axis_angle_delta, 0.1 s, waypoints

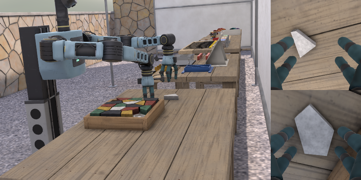R 457 71 29, 0 0 -100, 18 -98 0, 66, tips 19 -41 131, 19 42 131, -19 41 131, -19 -42 131. L 562 238 113, -1 0 -100, 41 91 -1, 67, tips 19 42 131, 19 -42 131, -19 -42 131, -19 42 131. Base. Camera 694 -1665 464, -17 96 -21, 98 16 -7

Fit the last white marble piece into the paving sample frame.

right position: 0.0 -0.1 -0.2; rotation: -0.28 -0.19 -0.94 0.6; gripper: 5.4; thumb: 0.0 0.8 0.0; index: 0.0 -0.7 0.0; middle: 0.0 -0.8 0.0; ring: 0.0 0.7 0.0
left position: 0.0 0.0 0.0; rotation: 1.00 -0.02 -0.07 0.1; gripper: 6.8; thumb: 0.0 0.0 0.0; index: 0.0 0.0 0.0; middle: 0.0 -0.1 0.0; ring: 0.0 0.1 0.0
base: 0.0 0.0 0.0
